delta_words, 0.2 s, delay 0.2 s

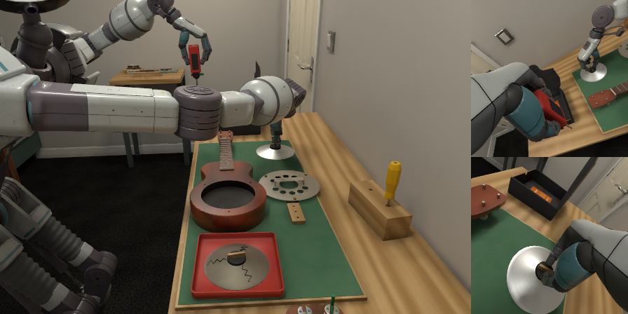R 148 528 1251, -1 100 0, -6 0 100, 6, tips 21 39 153, 23 77 155, 9 54 92. L -167 236 1428, 0 100 -1, -99 0 -14, 36, tips 21 -26 153, 29 -82 155, 6 -83 154. Base. Camera 585, -1 43 90, 100 2 0

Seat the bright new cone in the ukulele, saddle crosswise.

R left 1 down 3 away 1 tipaway 0 close 6t500508500i500493500m500500499 L up 1 close 15t502473493i501517495m501510496
